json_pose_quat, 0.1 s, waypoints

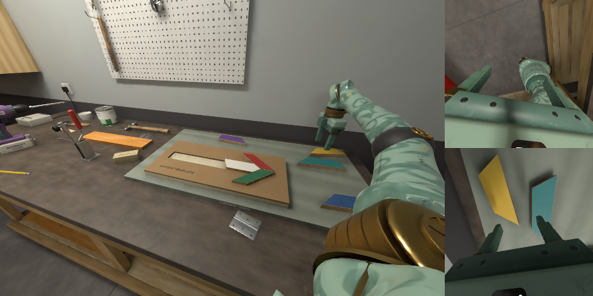R 279 -772 99, 0 0 -100, -66 75 0, 71. L 376 318 214, 0 0 -100, 0 -100 0, 110. Base. Head -43 31. Camera 165 -62 416, 62 -58 -52, -68 -73 0
{"right": {"position": [0.279, -0.772, 0.099], "rotation": [0.001, 0.354, -0.935, -0.002], "gripper": 0.071}, "left": {"position": [0.376, 0.318, 0.214], "rotation": [0.000, -1.000, 0.000, 0.000], "gripper": 0.110}, "base": [0.000, 0.000, 0.000], "head": [-0.752, 0.545]}

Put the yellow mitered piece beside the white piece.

{"right": {"position": [0.259, -0.809, 0.088], "rotation": [0.006, 0.366, -0.931, 0.006]}, "left": {"rotation": [0.000, -1.000, -0.001, 0.000]}, "base": [0.000, -0.001, 0.000], "head": [-0.740, 0.547]}
